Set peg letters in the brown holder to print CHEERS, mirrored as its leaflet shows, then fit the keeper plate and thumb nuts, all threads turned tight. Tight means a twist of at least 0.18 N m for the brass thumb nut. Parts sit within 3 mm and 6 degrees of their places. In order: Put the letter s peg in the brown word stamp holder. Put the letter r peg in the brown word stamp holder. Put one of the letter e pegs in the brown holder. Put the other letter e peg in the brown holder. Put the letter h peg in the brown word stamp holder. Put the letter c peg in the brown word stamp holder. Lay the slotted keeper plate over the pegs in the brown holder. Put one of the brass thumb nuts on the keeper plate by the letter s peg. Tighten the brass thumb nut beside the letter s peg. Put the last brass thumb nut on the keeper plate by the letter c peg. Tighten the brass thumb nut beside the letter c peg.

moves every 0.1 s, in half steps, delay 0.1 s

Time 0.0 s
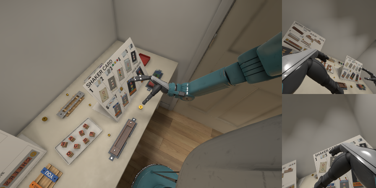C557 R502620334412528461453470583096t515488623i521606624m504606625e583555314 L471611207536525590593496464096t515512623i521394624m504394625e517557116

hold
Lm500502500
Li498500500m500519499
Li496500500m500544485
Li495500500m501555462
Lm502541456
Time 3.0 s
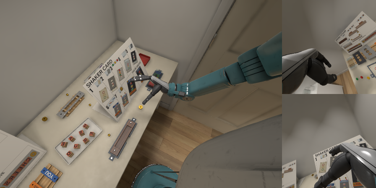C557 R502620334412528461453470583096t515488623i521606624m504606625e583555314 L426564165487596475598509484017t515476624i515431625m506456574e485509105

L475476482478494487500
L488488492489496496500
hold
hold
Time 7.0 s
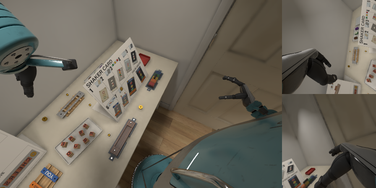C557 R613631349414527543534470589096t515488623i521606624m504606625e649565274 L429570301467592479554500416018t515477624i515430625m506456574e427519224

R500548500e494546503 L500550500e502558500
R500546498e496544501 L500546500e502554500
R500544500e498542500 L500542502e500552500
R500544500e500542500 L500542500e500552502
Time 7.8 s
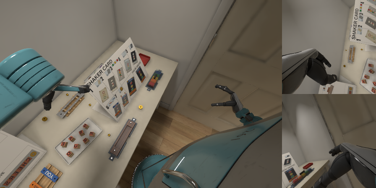C557 R613650349414528543534470589096t515488623i521606624m504606625e647584275 L429590301467592479554500416018t515477624i515430625m506456574e427543224

R500544500e500542500 L500544500e498552502
R502546500e498544500 L500546500e500554502
R500544500e498542500 L500544500e498552502
R500544500e498542502 L500546500e500552502
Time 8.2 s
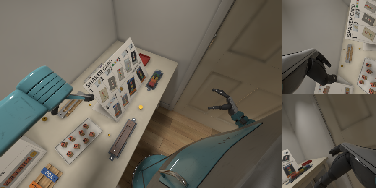C557 R613660349414528543534470589096t515488623i521606624m504606625e647593275 L429599301467592479554500416018t515477624i515430625m506456574e427554224

R500544500e498542502 L498544500e498552502
R500546500e496544503 L500544500e498554502
R500544500e498542500 L500544500e498552502
R500542500e500540500 L500542500e498552502
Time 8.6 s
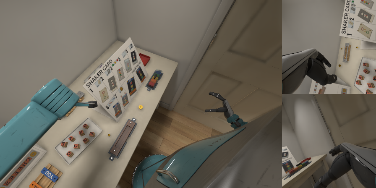C557 R613669349414528543534470589096t515488623i521606624m504606625e646602276 L429609301467592479554500416018t515477624i515430625m506456574e426565224

R500544500e498542500 L500544500e498552502
R500546500e496544503 L500548500e498554502
R500544500e498542502 L500544500e498552502
R500544500e498540502 L500544500e498552502
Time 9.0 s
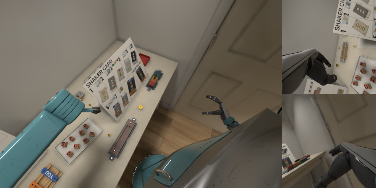C557 R613678349414528543535470589096t515488623i521606624m504606625e646612276 L429618301467592479554500416018t515477624i515430625m506456574e426576225

R502546500e496542503 L500546500498500500500e499554504
R500546500e496542503 L498546500e499554504
R500544500e498542502 L500544500e496554503
R500542500e500540502 L500542500e496554503
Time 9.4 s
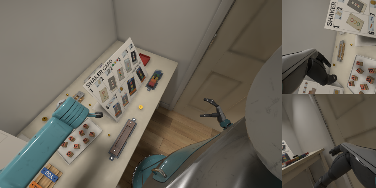C557 R613688349414528543535470589096t515488623i521606624m504606625e645621277 L429628301467592478554500416018t515477624i515430625m506456574e425588225

R500544500e498542502 L500544500e496556503
R500546500e496542503 L500546500e496556503
R500548500e495544505 L500548500e496556503
R500546500e495544505 L500546500e496558503
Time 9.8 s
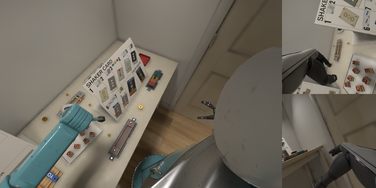C557 R613697349414528543534470589096t515488623i521606624m504606625e645630278 L429637301467592479554500416018t515477624i515430625m506456574e425599226

R500544500e496542503 L500544500e496556503
R500544500e497542505 L500544500e497558505
R500544500e497540505 L500544500e497558505
R500540500e500538502 L500538500e497556505
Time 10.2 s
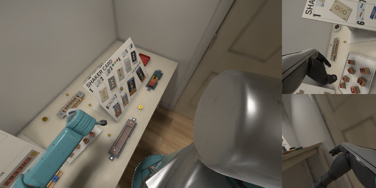C557 R613707349414528543534470589096t515488623i521606624m504606625e644639279 L429647301467592479554500416018t515477624i515430625m506456574e424611227

R500532500e504532497 L500530500e495554507
R500524500e504524497 L500524500e499544504
R500518500e500516500 L500518500500500500500e503532504
R500510502e496510503 L500510500e504522501
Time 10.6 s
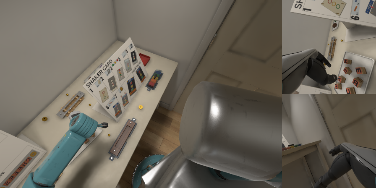C557 R613713349414528543534470589096t515488623i521606624m504606625e644646279 L429653301467592479554500416018t515477624i515430625m506456574e423622228

L502506500e504514499
hold
L500502500500500500500
hold
hold
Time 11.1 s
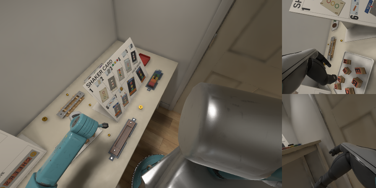C557 R613714349414527543534470589096t515488623i521606624m504606625e644647279 L429653301467592479554500416018t515477624i515430625m506456574e424625228

R500472500 L506530499
R500440500 L510556498
R500410498 L510560498
R500392498 L504548499
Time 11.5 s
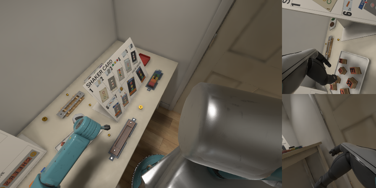C557 R613706349414528543535470589096t515488623i521606624m504606625e648642276 L430661301467592479554500416018t515477624i515430625m506456574e425628227

R500380500 L502532500
R500376500 L500520500
R498376500 L500512500500502500500
R494380503502500498500e507434442 L500506500
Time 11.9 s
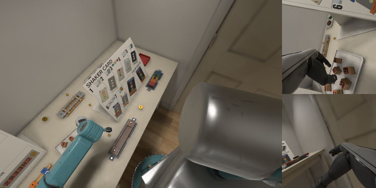C557 R613680349414528542534470589096t515488623i521606624m504606625e659623268 L430667301467592479554500416018t515477624i515430625m506456574e426631226

R479400510503500479500e475472409 L500502500
R463424518503502455500e461498409
R451450524504504439500e464514443
R450470529503502435500e475524472
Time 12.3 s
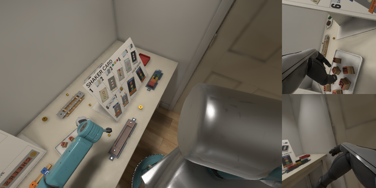C557 R607662352423546543527463589096t515488623i521606624m504606625e656614253 L430667301467592479553500415018t515477624i515430625m506456574e426631225

R461474535503498433500
R481470544505494432500
R511462555505488434500
R537452567506484438500e558446584
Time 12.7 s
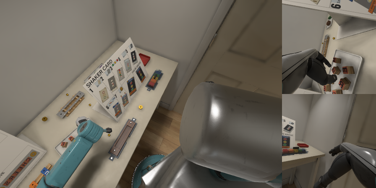C557 R602657360452576544503452588096t515488623i521606624m504606625e654619252 L431667301467592479553500415018t515477624i515430625m506456574e427630225

R550450579505480442500e550448591 Le498506502
R549454589505478442500e536470595
R522470594501480445500e520506608
R487490591498484450500e503540625
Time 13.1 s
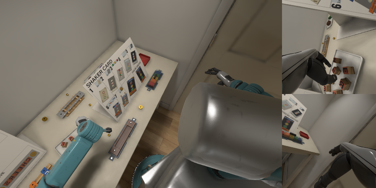C557 R613647377482589541470455584096t515488623i521606624m504606625e665609272 L430667301467592479553500415018t515477624i515430625m506456574e427631225

R466504577497490460500e491544617
R465508557499496470500e485528596
R477508530499500482500e489514559
R490502512
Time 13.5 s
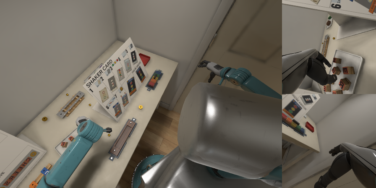C557 R608648391504592538454468583096t515488623i521606624m504606625e664615295 L430667301467592479553500415018t515477624i515430625m506456574e426631225

hold
hold
L490504502
L482508503
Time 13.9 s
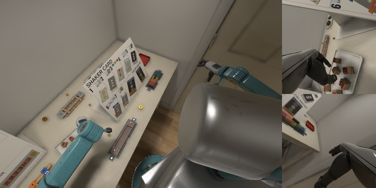C557 R607648392505592538454468583096t515488623i521606624m504606625e663616299 L430667301467592479553500415018t515477624i515430625m506456574e426631225

L482516503
L486522502
L492524501
L498522500t500497500i500503500
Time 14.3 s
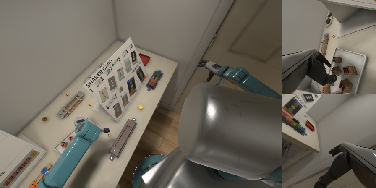C557 R607648392505592538454468583096t515488623i521606624m504606625e663616299 L427671302467592479553500415018t515477624i515430625m506456574e426631224

L500516500502498500500t500495500i500505500
L500510500t500495500i500505500
Lt500496500i500505500
L500502500t500496500i500505500
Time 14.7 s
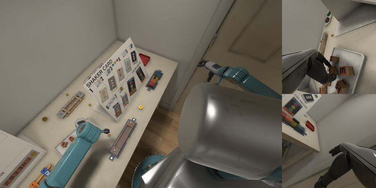C557 R607648392505592538454468583096t515488623i521606624m504606625e663616299 L427674302467592479554500416011t515472624i515434626m506457574e427632223

Lt500496500i500505500
Lt500496500i501506500
Lt500498499i500504499
Lt500494498i501508497m500500498
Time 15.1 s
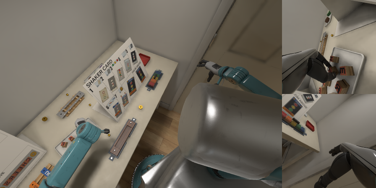C557 R607649392505592538454468583096t515488623i521606624m504606625e663616299 L427674302467592479554500416007t515470625i516438626m506456574e427632223

Lt501489497i502511496m500500497
Lt501488496m500500497
Lt501487497i502510497m500500497
L500484500i501511497m500500497
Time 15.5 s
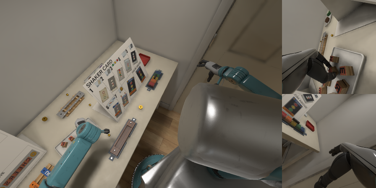C557 R607648392505592538454468583096t515488623i521606624m504606625e663616299 L427674302467592479554500416006t515469624i516440625m507456571e427632223

L502454500m500500497e489478508
L512422502504500499500i501512496m500500497
L533400505512498496500
L558396507521494490500m500500497
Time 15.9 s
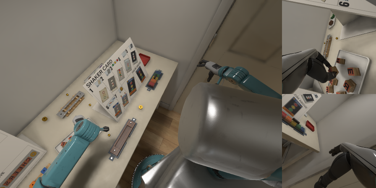C557 R607648392505592538454468583096t515488623i521606624m504606625e663616299 L429662302468593482554502416006t515469624i515439626m507456567e425629225

L581402509530492487500
L584414508530492487500i502511496m500500497e509502553
L570422507524492488500e493464558
L556426507516492489500e470408554
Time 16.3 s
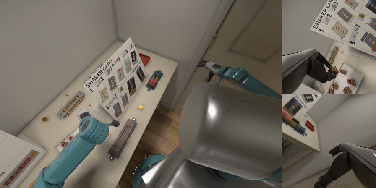C557 R607648392505592538454468583096t515488623i521606624m504606625e663616299 L445643304477597500559514420006t515469624i516439625m507456564e426628233

L545424505513490492500m500499499e466366550
L537418502507490493500e475352543
L531414501503488493500e490358538
L539444493495484495500e509360543
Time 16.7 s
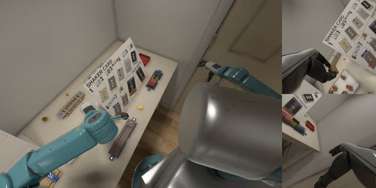C557 R607648392505592538454468583096t515488623i521606624m504606625e663616299 L454626305481598506565517426006t515469624i516439625m507455563e420605243

L557492478483476497500e530366560
L563538467475470498500e553386574
L559576464474470502500e558428582
L553604463476474504500e565462587
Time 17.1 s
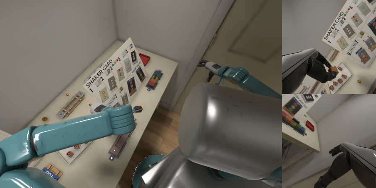C557 R607648392505592538454468583096t515488623i521606624m504606625e663616299 L466627300483598491577508437007t515469624i516439625m507455563e426578255

L551618465476476504500e576482593
L547616468476476504500e582500590
L540608471481480505500e567538576
R500500500 L531594477487486504500e546562555
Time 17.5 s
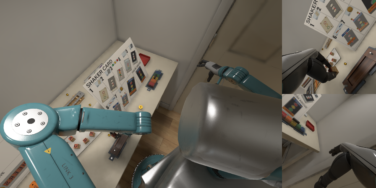C557 R607648392505592538454468583096t515488623i521606624m504606625e663615299 L476651292482594472587502451007t515469624i516439625m507455563e442573275

L518572487492494501500
L507548495
L502528498
L500516500500500500500
